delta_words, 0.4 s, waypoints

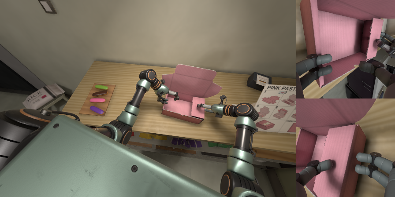R 347 627 365, -43 72 54, 86 50 2, 40, tips 0 -32 129, 12 27 130, -12 24 128. L 149 594 390, 64 74 -19, 71 -67 -23, 47, tips 0 33 129, 12 -32 131, -12 -31 131. Base. Camera 697, 0 82 57, 100 0 0

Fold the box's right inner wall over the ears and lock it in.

R left 8 down 42 away 2 tipnear 9 cw 2 tipright 1 close 4t500501502i500496499m500498501 L down 17 near 2 tipnear 2 tipright 1 open 14i500489502m500482504 B500500500
